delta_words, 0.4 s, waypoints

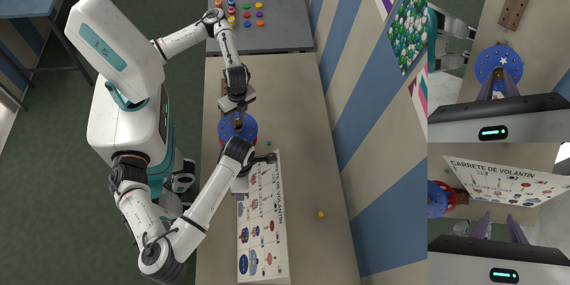R 8 911 339, 0 100 0, -4 0 -100, 48. L 10 979 635, 0 100 0, 86 1 51, 27. Base. Camera 1226, -7 87 49, 100 8 0

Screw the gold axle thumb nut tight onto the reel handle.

R near 1 L right 0 cw 5 open 10 B500500500
